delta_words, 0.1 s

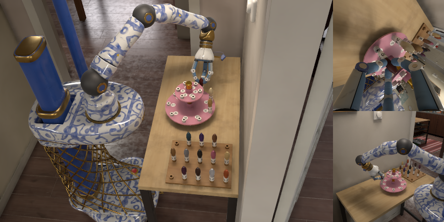R 67 1131 1247, -17 77 -62, -24 -64 -73, 14, tips 0 -12 146, 14 8 146, -15 8 146. Base. Camera 2070, -6 73 68, 100 9 0

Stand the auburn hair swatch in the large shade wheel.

R down 7 tipaway 0 close 14t500504498i487498495m514496493 B500500500
